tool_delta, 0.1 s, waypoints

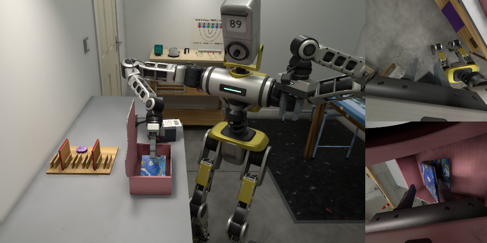R -93 608 903, 2 77 -64, -2 64 77, 55. L 352 358 799, 0 100 0, -56 0 83, 40. Base. Camera 698, 2 45 89, 100 -4 0

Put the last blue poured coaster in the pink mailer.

R500504502500500500554 L500500500500500499500 B500500500
